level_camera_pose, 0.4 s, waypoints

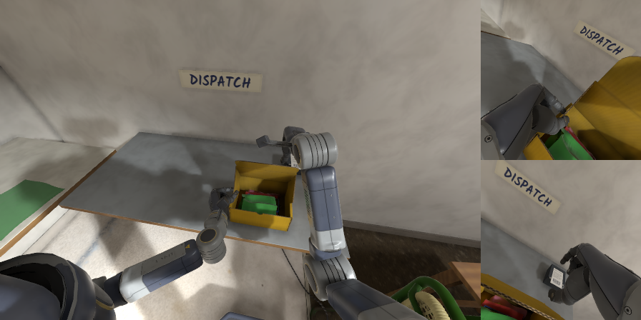R 147 367 454, -2 92 38, 16 -37 91, 38, tips 15 10 124, 15 84 125, 7 43 74, -10 41 66, -22 40 59. L -26 530 407, 62 38 68, 74 0 -67, 0, tips 17 -36 125, 18 -54 126, 7 -45 63, -10 -43 56, -22 -42 51. Base. Head 10 42. Camera 687, 0 67 74, 100 0 0
R537592363498592538516463591038t500500500i500500500m500500500r500500500l500500500 L493633352562538568574500433000t500500500i500500500m500500500r500500500l500500500 B500500500 E500500

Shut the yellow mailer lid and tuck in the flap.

R537592362498592538516463591039t500499500l501500500 L494633352563539567573500432000t502487496i501517493l501500501
